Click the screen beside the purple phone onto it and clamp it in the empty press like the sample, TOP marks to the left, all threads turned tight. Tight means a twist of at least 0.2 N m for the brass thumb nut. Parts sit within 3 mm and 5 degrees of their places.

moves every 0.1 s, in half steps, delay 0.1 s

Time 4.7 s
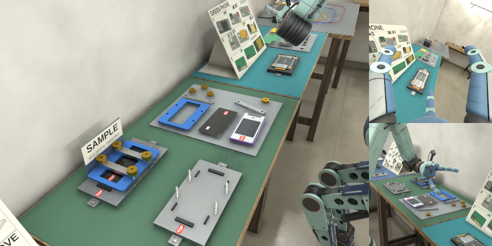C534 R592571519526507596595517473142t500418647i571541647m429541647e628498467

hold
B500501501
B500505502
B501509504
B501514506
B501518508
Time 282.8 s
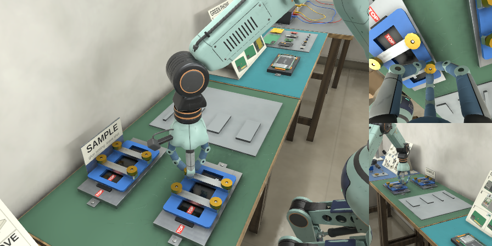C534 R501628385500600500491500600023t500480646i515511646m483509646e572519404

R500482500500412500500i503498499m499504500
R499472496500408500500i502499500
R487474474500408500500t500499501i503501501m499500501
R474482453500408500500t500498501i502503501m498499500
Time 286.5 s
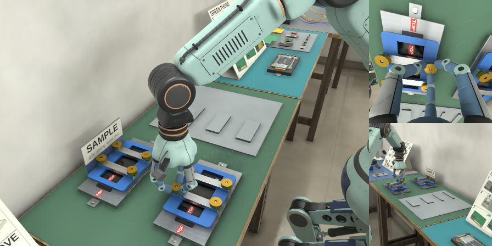C534 R493628371500600499435500576020t500482645i517508646m485510645e566525397

hold
hold
R500498500503530500500i473490483m521483485
R500498500503554500500
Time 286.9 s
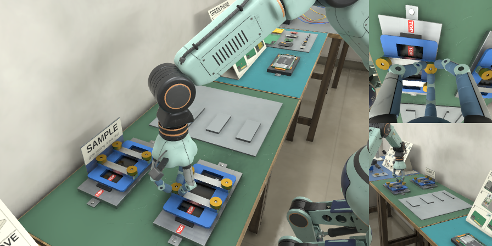C534 R493628371500600500439500579020t500482645i517508646m485510645e566525397

R499498501500540500500
hold
Ri472491483m520482485
hold
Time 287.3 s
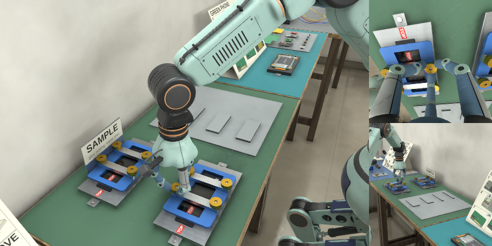C534 R493628371500600500459500591020t500482645i517507646m486510645e566525397

R500498500500506500500
R500498500500530500500
R500498500500550500500t501519490i471492483m519481485
R499498501500538500500
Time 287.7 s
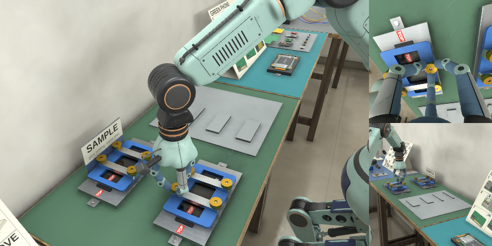C534 R493628371500600500478500597021t500482645i518506646m486511645e566525397

R499498501500516500500i470495483m518479484
R501498501
Rt501518490i472497484m519478484
R501498501500506500500
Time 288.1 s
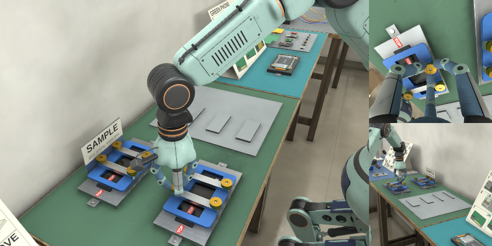C534 R493628371500600500484500599020t500482645i517505645m483507645e566525397

R501498501500530500500i471498484m521483484
R501498501501550501500
R503498503501538501500t501518491i470498484m523483484
R501498501500516500500
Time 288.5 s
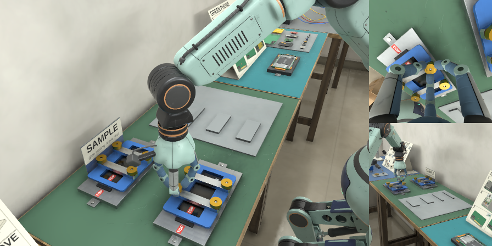C534 R493628371499600500507500600020t500482645i516508645m484509645e566525397

Rt501519490i470494482m521479483
hold
R501500501500506500500t501519490i471495483
R501500501500530500500t501519490m520479484
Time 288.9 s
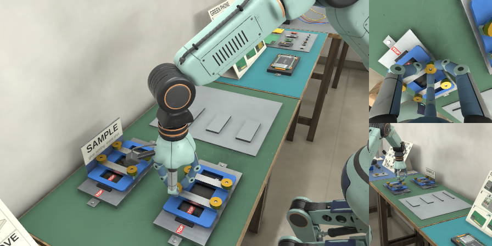C534 R493628371500600500510500599020t500482645i516508645m484509645e566525397

R501498501501552499500
R501500501501542499500
R503500500t501519490i471498484m519476483
hold
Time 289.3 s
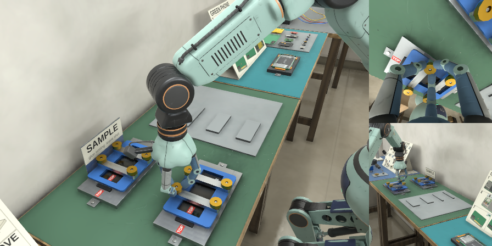C534 R493628371500600500535500594020t500482645i516506645m485512646e566525397

Rt501519490i472499485m518474483
Rt500515493i483493490m517483488
R501498499t500506498i499496500m505494497
R499498501500494500500t500499500i512499506m500507501
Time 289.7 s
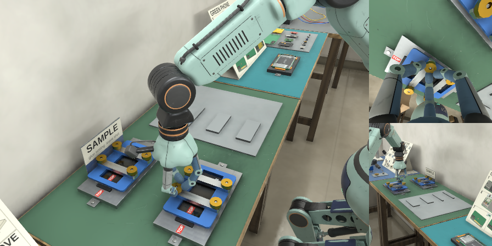C534 R494628371500600500536500593019t500481646i498516639m484506645e566525397

R497498500500458500500t500497500i514501506m497505501
R497496500500420500500i514501504m497505500
R500484500499402499500m499504500
R507472502499400499500i507496501
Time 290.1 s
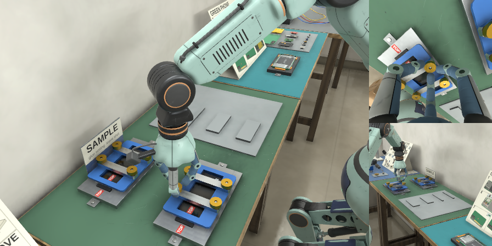C534 R493626371500600501487500599027t500478646i512517644m482512646e566524397

R532472503499400501500t500499500i507496502m498501501
R563482504499400501500t500498500i507497502m497499501
R585490507500400500500
R594498509500400497500i503500501
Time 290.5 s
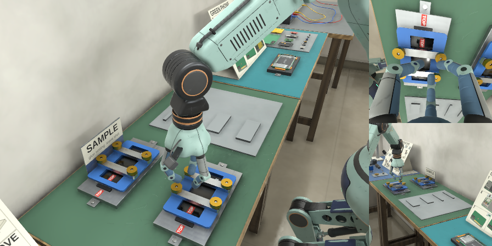C534 R503622372499600500429499571031t500476646i519513646m480513646e572518399

R587500507500400497500m499500500
R573502506500400497500m499500500
R551516505499400499500i501500500m499500500
R528528501499406499500t500499501
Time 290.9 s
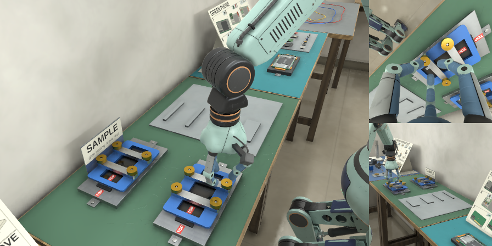C534 R520622374499600500400499503033t500476646i521513647m479512647e584509402

R511528501501442499500
R503522500501480499500
R500514500500496500500
hold
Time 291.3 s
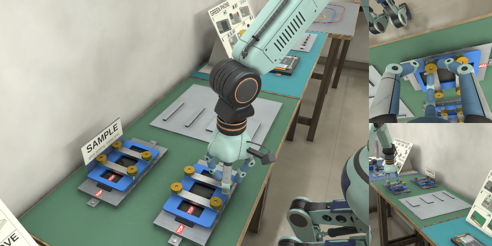C534 R523628374500600500405500468034t500475647i521513647m479512647e584510402

R500500500
hold
Rt500506500i496497500m504497500
hold
R500500500500502500500t500506500i496497500m504497500
Rt500502499i499499499m502499499
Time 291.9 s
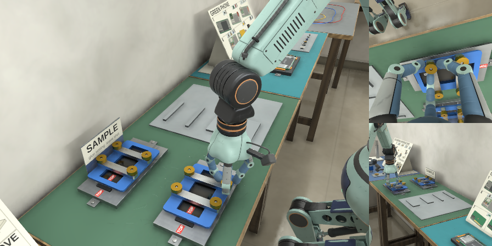C534 R522628374500600500405500468026t500480647i518511647m482510647e583510402

Rt500506498i493496497m507496497
R500500500500502500500t500510495i488493494m512493494
R500500500500504500500t500511495i485492493m514492493
R500498500500508500500
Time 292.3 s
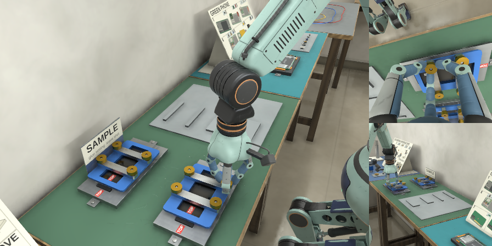C534 R523628374500600500405500470021t500482646i517510646m484509646e583510402

R500498500500516500500i486492493
R500498500500538500500t500510495
R500498500500558500500m513492493
R500498500500566500500
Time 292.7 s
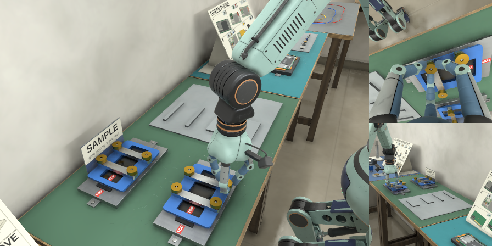C534 R522628374500600500401500484021t500483646i517509646m484510646e583510402

R500498500500568500500
R500498500500570500500t500511495i484493492m514490492
R500498500500564500500i483494492
R500498500500538500500t500512494i482494491
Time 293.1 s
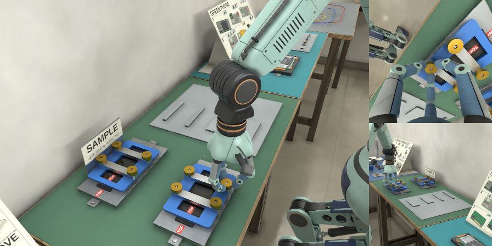C534 R523628374500600500408500540021t500482646i518508646m485510646e583510402

R500498500500514500500t500513494m514489491
Ri481493490m515488490
hold
R499498501500506500500
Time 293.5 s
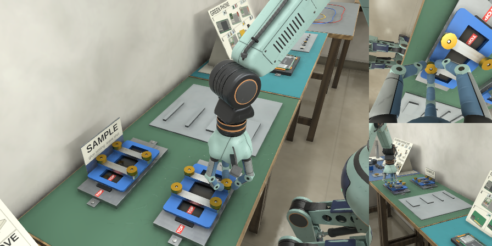C534 R523628374500600500414500550021t500483646i517509646m485510646e583510402

R500498500500530500500
R500498500501550501500
R500498500501538501500
R500498500500514500500i480495490m514488491
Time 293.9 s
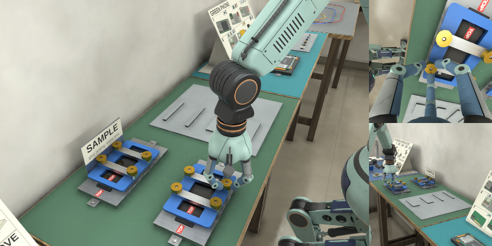C534 R523628374500600500425500566021t500482646i518508646m485510646e583510402

hold
hold
R499498501500530500500m513487491
R499498501500554500500
